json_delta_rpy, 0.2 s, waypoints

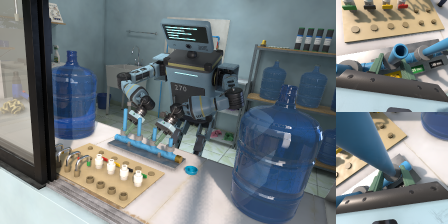R 606 -130 89, 61 -28 -74, -42 -91 0, 45. L 605 70 87, 61 -27 -75, -40 -91 0, 45. Base. Camera 1599 673 608, -84 -46 -29, -50 86 10

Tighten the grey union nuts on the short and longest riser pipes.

{"right": {"position": {"x": 1.2, "y": -0.7, "z": 0.8}, "rotation": {"roll": 0.1, "pitch": -0.2, "yaw": 10.1}, "grip": 0.50}, "left": {"position": {"x": -0.2, "y": 1.3, "z": 1.1}, "rotation": {"roll": -0.3, "pitch": -0.1, "yaw": 10.6}, "grip": 0.50}}
